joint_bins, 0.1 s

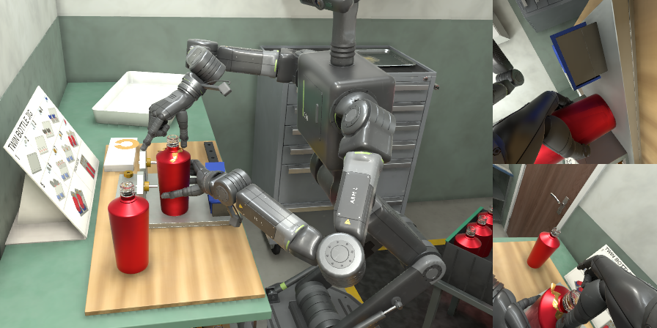R joints 98 18 -81 107 53 -74 63, 493 73 228, 18 10 -98, 86 47 21, 71, tips 15 -12 123, 15 106 124, 6 44 75, -10 40 66, -22 39 60. L joints 34 46 -46 121 62 -29 -88, 476 57 96, 89 -33 -33, 36 93 4, 71, tips 15 -3 125, 21 -91 128, 4 -85 126, -13 -89 121, -28 -103 103. Torso joints 249. Base. Camera 554 1194 762, -21 -86 -46, -98 21 5

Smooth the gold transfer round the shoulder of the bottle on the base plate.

135 128 128 127 135 128 127 191 128 128 128 128 128 128 128 128 128 128 128 128 128 128 128 128 128 128 129 128 127 129 148 128 128 128 128 128 128 128 128 128 128 128 128 128 128 128 127 128 128 128
